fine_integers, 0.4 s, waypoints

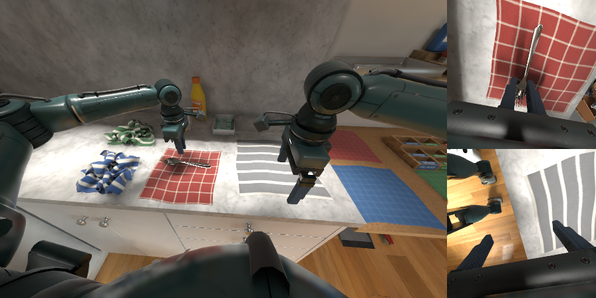R 359 -86 1074, 1 1 -100, 99 11 1, 110. L 483 255 992, 1 0 -100, -99 -13 -1, 18. Base. Head 12 42. Camera 111 17 1361, 73 15 -67, 21 -98 0
35949,-8643,107371,20911,23433,174,11000,48292,25464,99211,-23511,20720,-26,1810,0,0,0,2088,7335

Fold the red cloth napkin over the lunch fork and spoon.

35982,-8663,107433,20908,23445,398,11000,49627,28813,100211,-23505,20717,14,1810,-18,13,3,2115,7328
